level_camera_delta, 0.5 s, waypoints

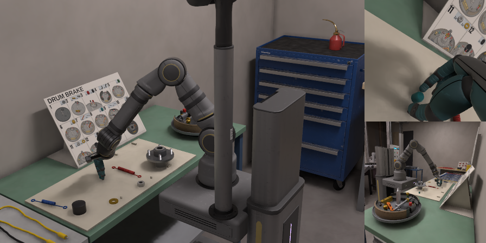R -329 808 1451, 0 100 -1, -47 1 88, 13, tips 13 21 104, 12 57 106, 5 36 63. Base. Camera 1689, -1 38 92, 100 3 0

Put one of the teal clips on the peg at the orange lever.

R500500500500500500494t500504500i500496500m500500500 B500500500
